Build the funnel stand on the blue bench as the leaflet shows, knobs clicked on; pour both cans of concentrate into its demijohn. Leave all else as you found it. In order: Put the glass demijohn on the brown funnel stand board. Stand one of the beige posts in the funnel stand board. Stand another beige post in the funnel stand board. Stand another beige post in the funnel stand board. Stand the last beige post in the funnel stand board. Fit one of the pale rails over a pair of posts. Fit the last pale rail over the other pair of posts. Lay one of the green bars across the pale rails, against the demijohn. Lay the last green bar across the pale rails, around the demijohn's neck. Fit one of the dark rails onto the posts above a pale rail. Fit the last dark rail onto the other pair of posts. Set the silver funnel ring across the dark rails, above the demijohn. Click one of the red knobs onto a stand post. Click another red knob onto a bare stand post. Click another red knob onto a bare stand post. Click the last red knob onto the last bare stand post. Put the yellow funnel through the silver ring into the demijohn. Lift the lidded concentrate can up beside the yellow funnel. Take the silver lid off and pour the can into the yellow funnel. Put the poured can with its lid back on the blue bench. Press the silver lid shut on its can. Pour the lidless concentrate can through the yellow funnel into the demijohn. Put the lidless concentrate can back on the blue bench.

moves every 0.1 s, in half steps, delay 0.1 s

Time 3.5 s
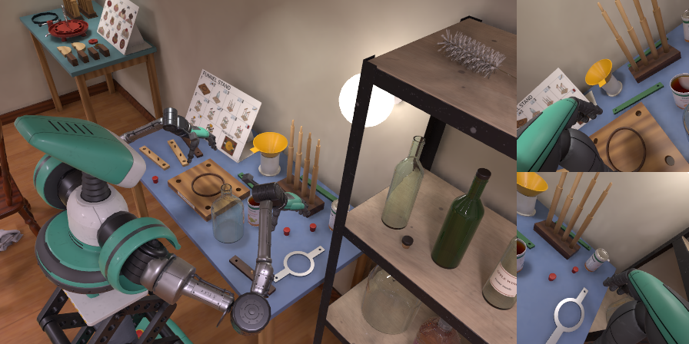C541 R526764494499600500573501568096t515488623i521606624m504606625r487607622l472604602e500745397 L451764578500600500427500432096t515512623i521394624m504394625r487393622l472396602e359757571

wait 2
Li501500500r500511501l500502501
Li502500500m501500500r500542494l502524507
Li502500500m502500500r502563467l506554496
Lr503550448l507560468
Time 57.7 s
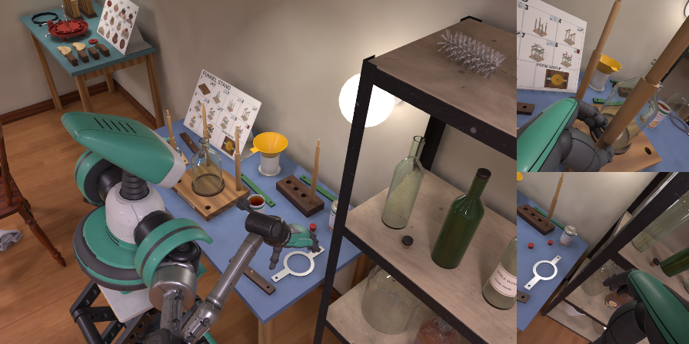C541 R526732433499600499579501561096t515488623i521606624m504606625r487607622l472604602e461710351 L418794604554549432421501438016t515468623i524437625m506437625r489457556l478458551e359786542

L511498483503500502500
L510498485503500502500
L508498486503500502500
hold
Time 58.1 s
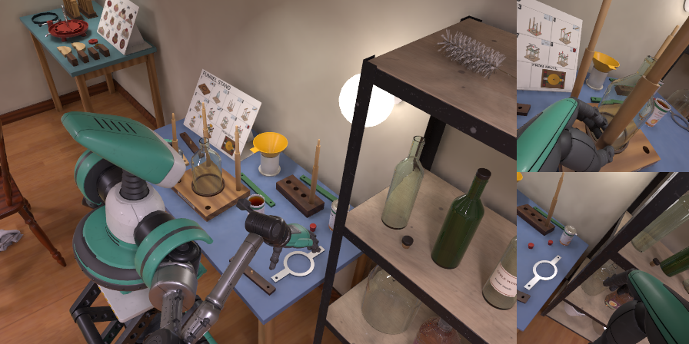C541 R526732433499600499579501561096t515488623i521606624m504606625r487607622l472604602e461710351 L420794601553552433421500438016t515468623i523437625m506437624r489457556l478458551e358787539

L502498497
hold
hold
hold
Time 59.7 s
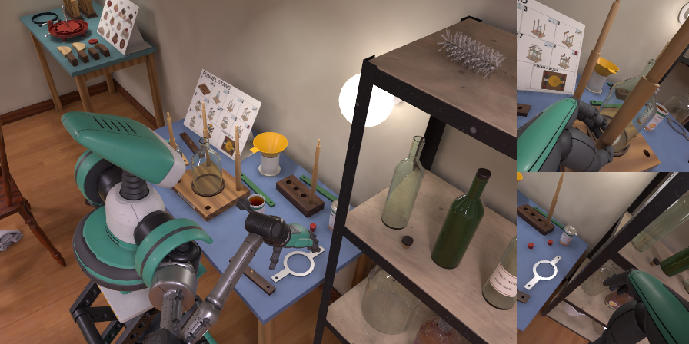C541 R526732433499600499579501561096t515488623i521606624m504606625r487607622l472604602e461710351 L418796604557545431421505438016t515468623i523437625m506437624r489457556l478458551e360787541

L500508500
L500508500
L500508500
L500508500
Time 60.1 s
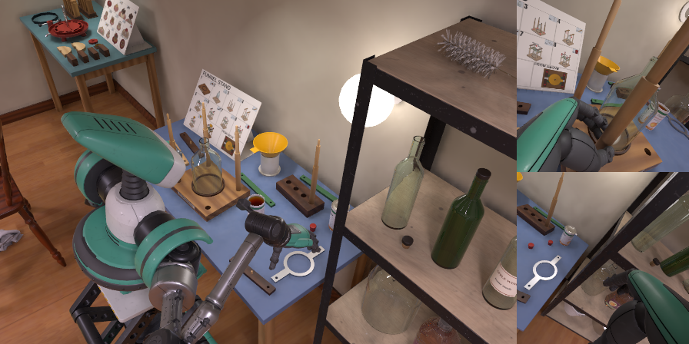C541 R526732433499600499579501561096t515488623i521606624m504606625r487607622l472604602e461710351 L418798604557545431421505438016t514468624i523437625m506437624r489457556l478458551e360787541

L500510500
L500510500
L500510500
L500510500
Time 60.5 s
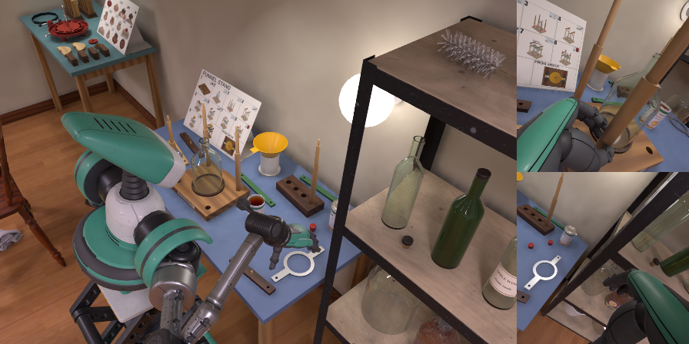C541 R526732433499600499579501561096t515488623i521606624m504606625r487607622l472604602e461710351 L418800604557545431421505438016t514468624i523437625m506437624r489457556l478458551e361787541

L500512500
L500512500
L500508500
hold
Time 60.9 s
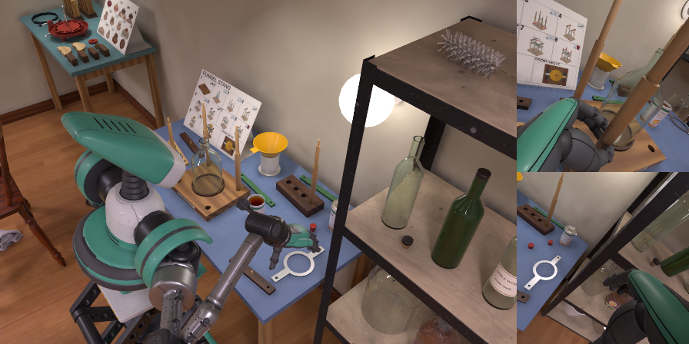C541 R526732433499600499579501561096t515488623i521606624m504606625r487607622l472604602e461710351 L418802604557545431421505438016t515468624i523437625m506437624r489457556l478458551e361787541

L500500500
hold
hold
hold
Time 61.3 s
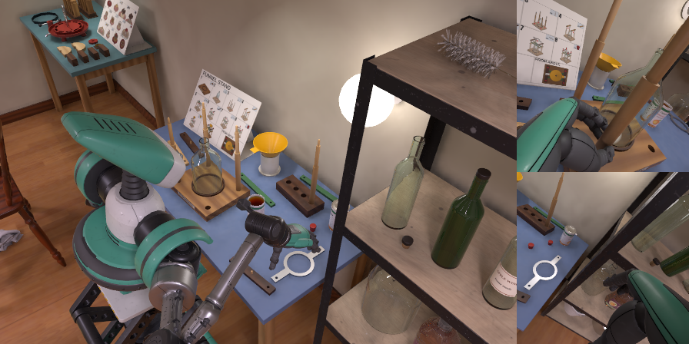C541 R526732433499600499579501561096t515488623i521606624m504606625r487607622l472604602e461710351 L418802604557545431421505438016t515468624i523437625m506437624r489457556l478458551e361787541

hold
hold
L500498500t500489496i500506498m500506497
Lt500497499i500501499m500502499
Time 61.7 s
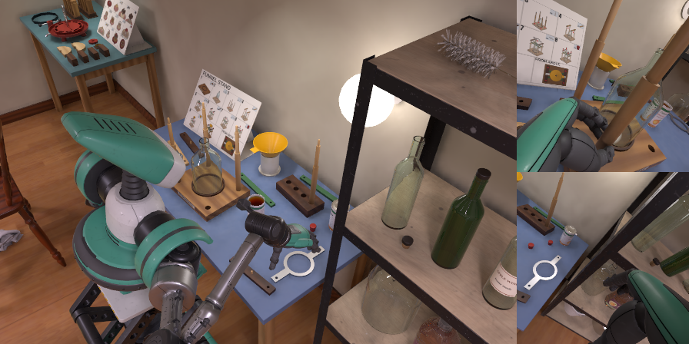C541 R526732433499600499579501561096t515488623i521606624m504606625r487607622l472604602e461710351 L418802604557545431421504438016t515468624i523437625m506437624r489457556l478458551e361787541

Lt500501500i500499500m500499500
L500498500t500501500i499498500m500498500
Lt500501500i500498500m500498500
Lt500502500i500497500m500498500
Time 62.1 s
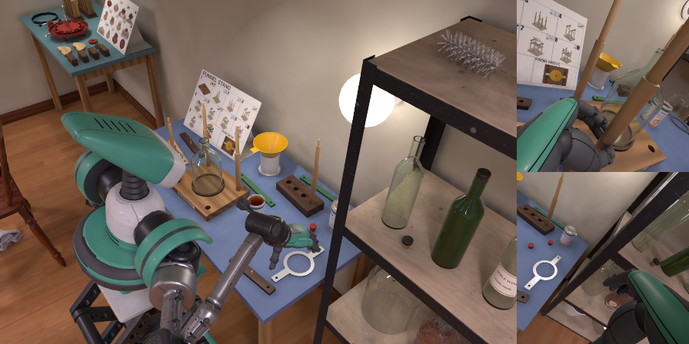C541 R526732433499600499579501561096t515488623i521606624m504606625r487607622l472604602e461710351 L418802604557545431421505438021t515471624i523435625m506435625r489457556l478458551e361787541

Lt500507500i500494500m500494500r500501502l500500502
Lt500507500i500494500r501503503l500500503
Lt500506500m500495500r500502506l500501504
Lr500501504l501503504
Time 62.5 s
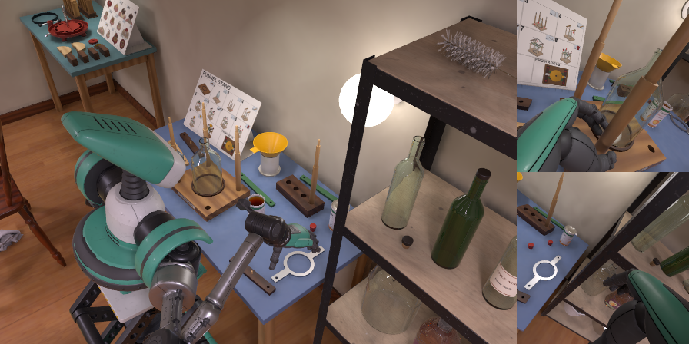C541 R526732433499600499579501561096t515488623i521606624m504606625r487607622l472604602e461710351 L418802604557545431421505438034t514477624i523429625m506429625r490460559l478459554e361787541

L493494509m500499501l501502504
L480482525r500500502
L469464542500498500500r500500502
L464444553503494502500r500500502l500500502
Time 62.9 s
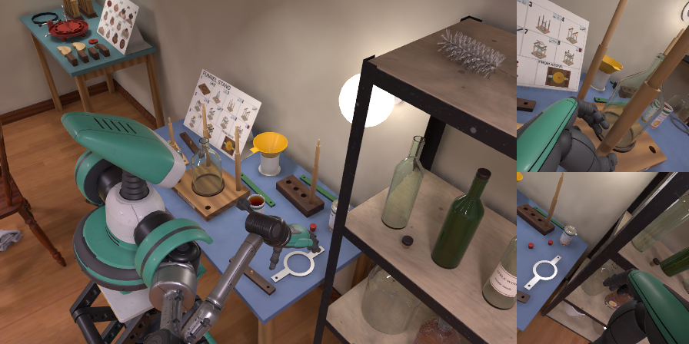C541 R526732433499600499579501561096t515488623i521606624m504606625r487607622l472604602e461710351 L415798609557545431422505438036t514479624i523428625m506428626r490460563l478461558e360785545

L474424553505490504500r500500502
L494402543506488505500r500500502
L516392528508488506500r500500502l501500500
L532388515508486506500l501500500
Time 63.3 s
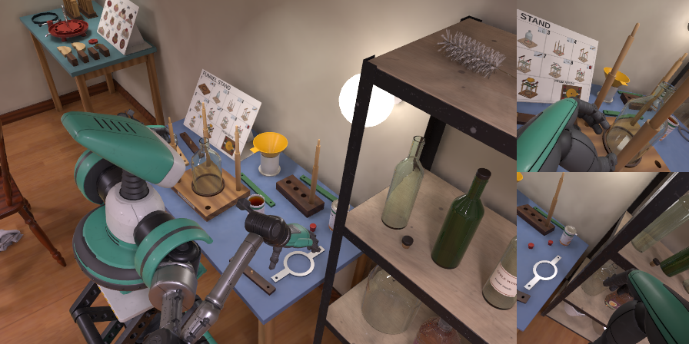C541 R526732433499600499579501561096t515488623i521606624m504606625r487607622l472604602e461710351 L413778618561551439427505432036t514479624i523428625m506428626r490460566l479461560e358779552

L546390503506486505500
L555392495505486504500
L561396490505488504500
L564400487506488502500
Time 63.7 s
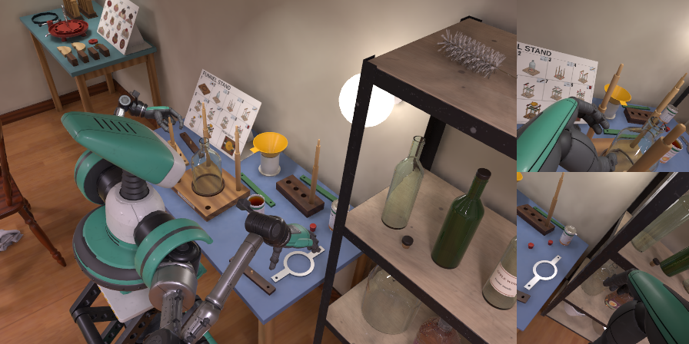C541 R526732433499600499579501561096t515488623i521606624m504606625r487607622l472604602e461710351 L423759618564555445433505426036t514479624i523428625m506428626r490460566l479461560e359776555

L569402483506488502500t501501501i500499501m500499500
L572404480504488501500
L574406480504490501500t500501500
L576410478504490501500
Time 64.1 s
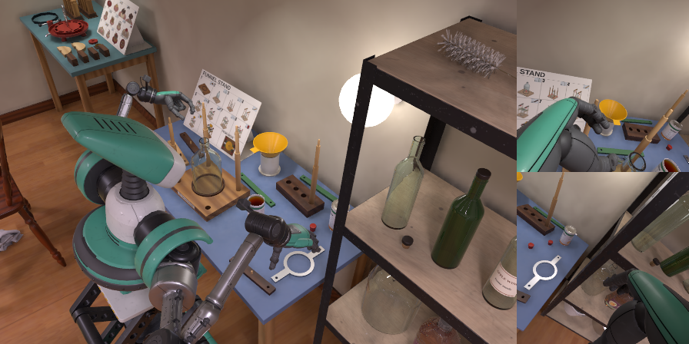C541 R526732433499600499579501561096t515488623i521606624m504606625r487607622l472604602e461710351 L437739614566558452438506422038t515480625i523427626m506427626r490460566l479461560e361770562

L578414475504490501500
L581416475504490501500
L585418473503490500500
L586420471503490500500
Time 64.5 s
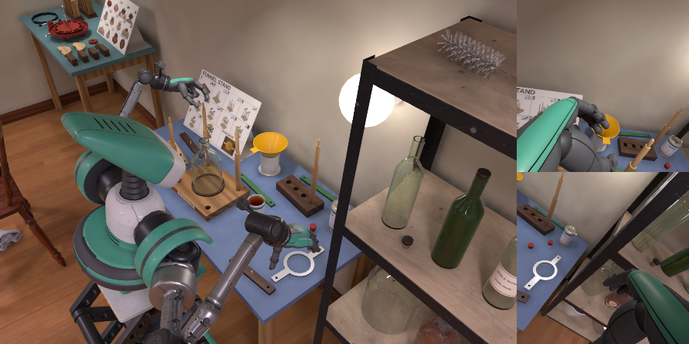C541 R526732433499600499579501561096t515488623i521606624m504606625r487607622l472604602e461710351 L454722609568560458443507418038t515480624i523427626m506427626r490460566l479461560e363758571

L589424471503490500500
L592428470503490500500
L595434470501490498500
L599440468501492498500
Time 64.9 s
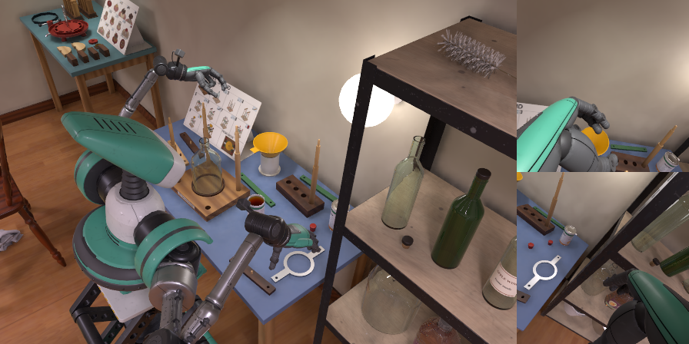C541 R526732433499600499579501561096t515488623i521606624m504606625r487607622l472604602e461710351 L472708604570561463449508415038t515480624i523427626m506427626r490460566l479461560e372744579

L603446466501492498500
L608454463501492498500
L609468461501492498500
L613484459501494498500
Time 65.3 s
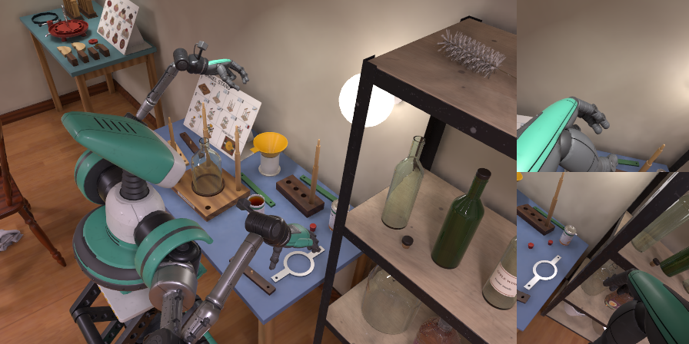C541 R526732433499600499579501561096t515488623i521606624m504606625r487607622l472604602e461710351 L496698596572561468453508412038t515480624i523427626m506427626r490460566l479461560e393738581

L612506461500494497500
L609528461500494497500
L601552465500494497500
L590572469500494497500
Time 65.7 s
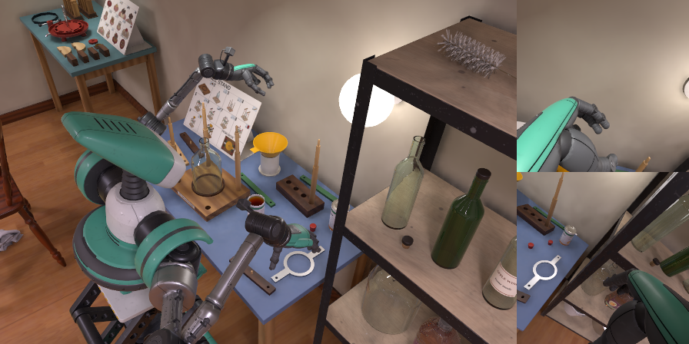C541 R526732433499600499579501561096t515488623i521606624m504606625r487607622l472604602e461710351 L517705589574560470457509410038t515480624i523427626m506427626r490460566l479461560e408738578

L578588472498494496500
L564598477
L554606479497496498500e505550484
L544610483495496496500e498550483
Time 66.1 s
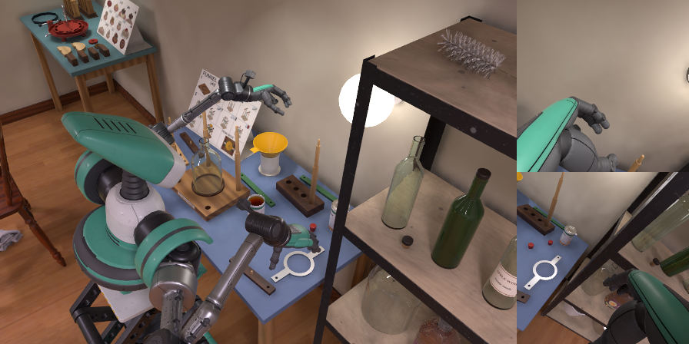C541 R526732433499600499579501561096t515488623i521606624m504606625r487607622l472604602e461710351 L530725584576558472460508409038t515480624i523427626m506427626r490460566l479461560e413748574

L538612484e495554481
L531614486497498495500e493556479
L528616487497498495500e492556478
L524618489495498496500e491554475
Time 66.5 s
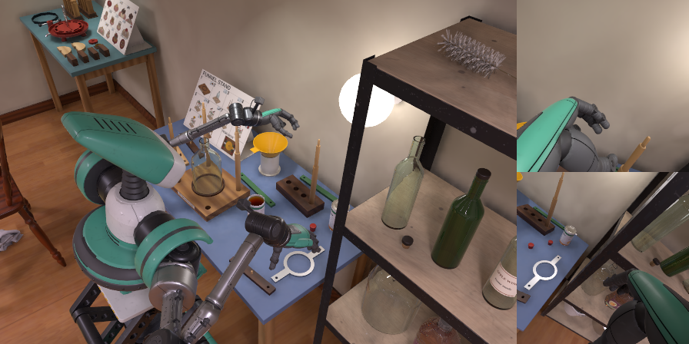C541 R526732433499600499579501561096t515488623i521606624m504606625r487607622l472604602e461710351 L537748582578555471461507408038t515480624i523427626m506427626r490460566l479461560e412759570

L523616490495498496500e494550472
L520618490494498495500e493548469
L520616488494498495500e498546468
L520616488494498495500e500544464
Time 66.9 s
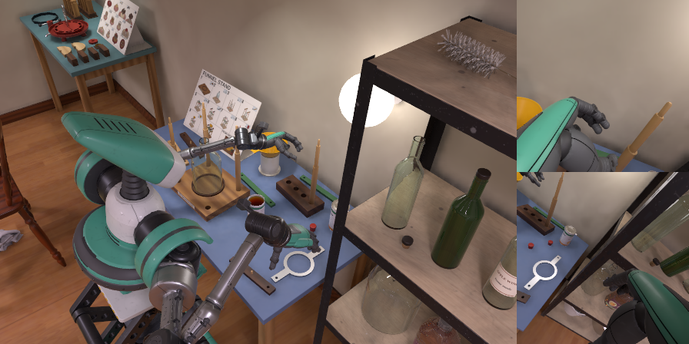C541 R526732433499600499579501561096t515488623i521606624m504606625r487607622l472604602e461710351 L541769580580552470462504407038t515480624i523427626m506427626r490460566l479461560e411768565

L523618487494500495500e507542462
L525616487494500495500e515538458
L527600485494500495500e521530460
L525576487495500496500
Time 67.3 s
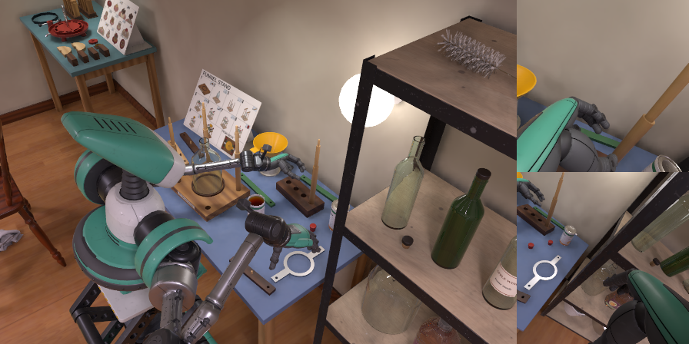C541 R526732433499600499579501561096t515488623i521606624m504606625r487607622l472604602e461710351 L546792577581548468462502407038t515480624i523427626m506427626r490460566l479461560e413775557

L517546491497500498500
L508522496
L501504498
hold
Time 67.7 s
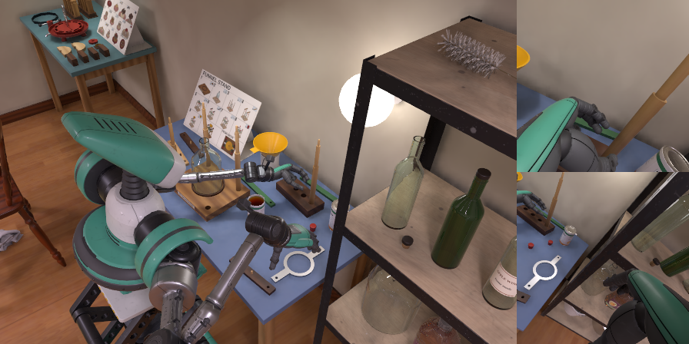C541 R526732433499600499579501561096t515488623i521606624m504606625r487607622l472604602e461710351 L548798576582547467462501407038t515480624i523427626m506427626r490460566l479461560e416777554

hold
hold
hold
L500498503
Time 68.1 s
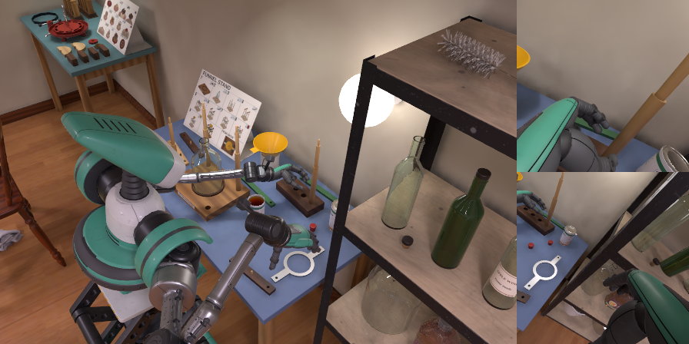C541 R526732433499600499579501561096t515488623i521606624m504606625r487607622l472604602e461710351 L548798576582547467462501407038t515480624i523427626m506427626r490460566l479461560e416777554

hold
hold
hold
L514506496
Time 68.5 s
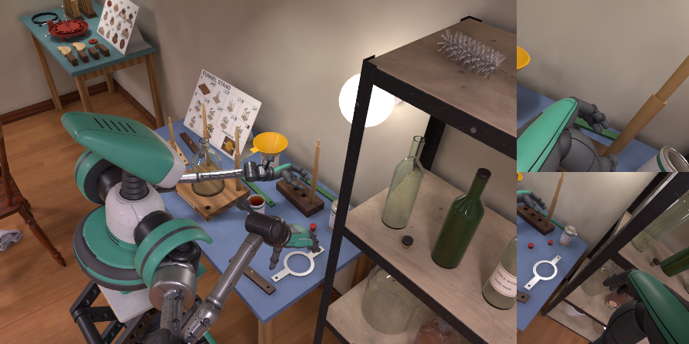C541 R526732433499600499579501561096t515488623i521606624m504606625r487607622l472604602e461710351 L549798576582547467462501407038t515480624i523427626m506427626r490460566l479461560e416777554

L527512491
L535518487
L534518486t500497500i500505500m500503500
L530516488t500492500i500510500m500509500
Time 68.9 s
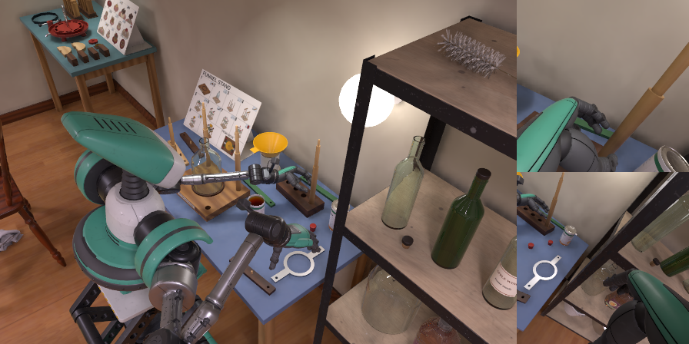C541 R526732433499600499579501561096t515488623i521606624m504606625r487607622l472604602e461710351 L555801574582547467462501408037t515480624i523428626m506428626r490460566l479461560e423776550

L525512491t500488500i500513499m500513499
L514506496t500489500i500507499m500511499
Lt500496500i500505500m500505500
Li500503499m500501499
